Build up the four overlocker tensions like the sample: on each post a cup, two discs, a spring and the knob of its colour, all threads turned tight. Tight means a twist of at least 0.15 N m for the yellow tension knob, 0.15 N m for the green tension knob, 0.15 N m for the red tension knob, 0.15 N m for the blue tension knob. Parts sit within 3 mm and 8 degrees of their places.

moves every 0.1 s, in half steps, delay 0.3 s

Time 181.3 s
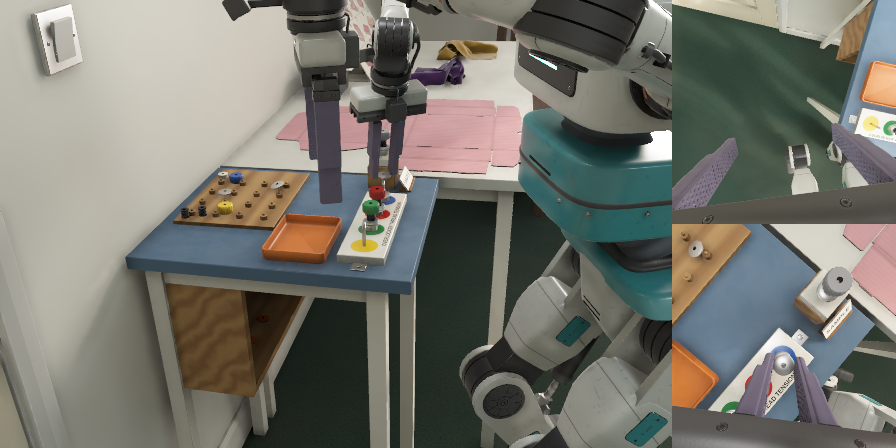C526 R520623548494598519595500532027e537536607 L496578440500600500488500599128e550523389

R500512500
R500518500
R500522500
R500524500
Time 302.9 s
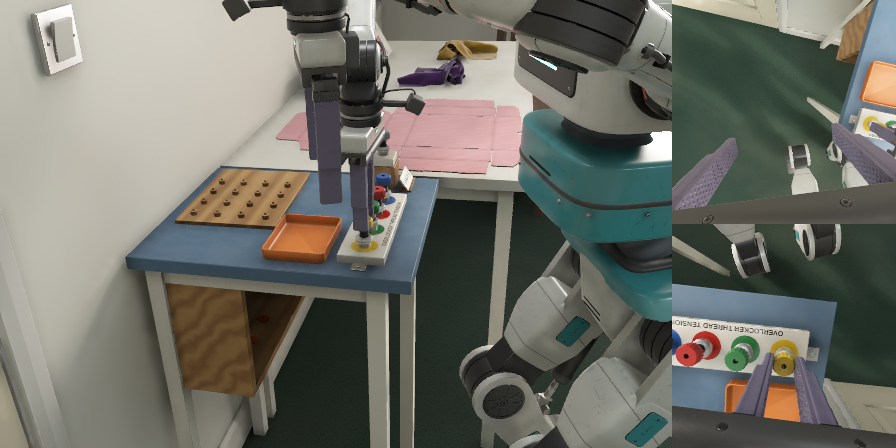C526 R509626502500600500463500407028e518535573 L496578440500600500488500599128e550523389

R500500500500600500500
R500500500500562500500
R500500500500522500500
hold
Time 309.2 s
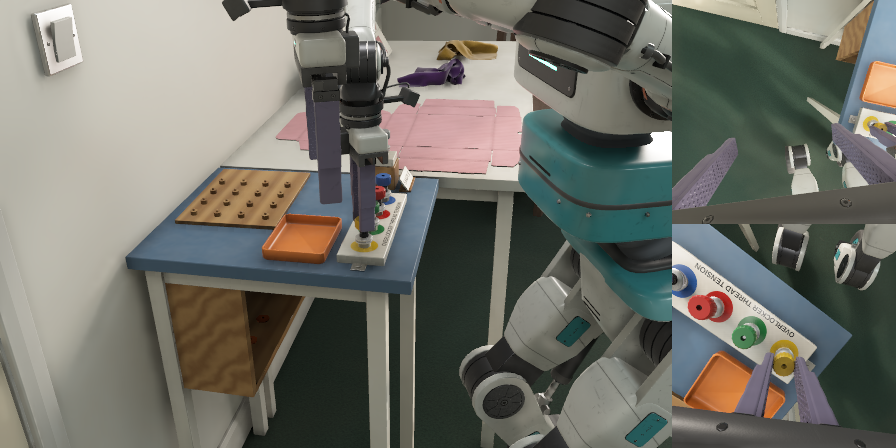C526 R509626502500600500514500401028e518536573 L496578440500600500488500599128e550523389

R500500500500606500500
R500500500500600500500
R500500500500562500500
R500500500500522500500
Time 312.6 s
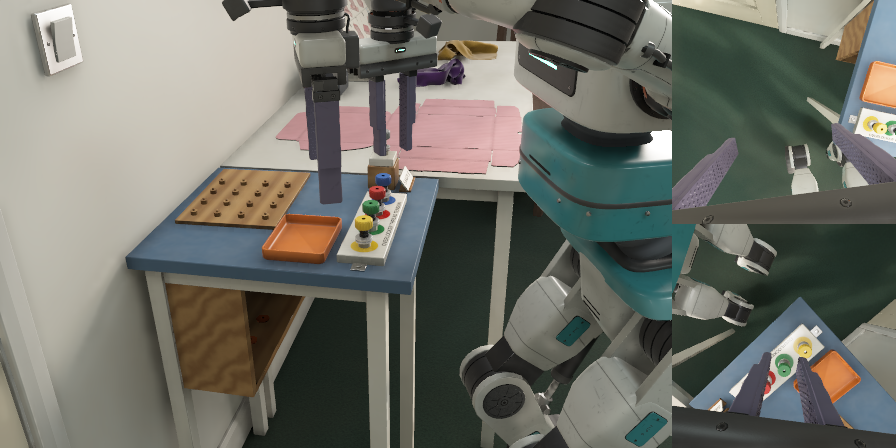C526 R521595504500600500409500459035e527516578 L496578440500600500488500599128e550523389

hold
hold
hold
hold
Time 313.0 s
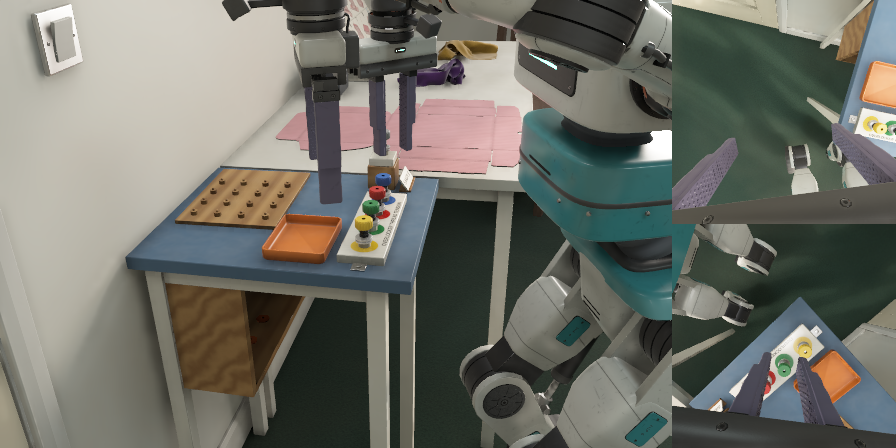C526 R521595504500600500409500459035e527516578 L496578440500600500488500599128e550523389

done
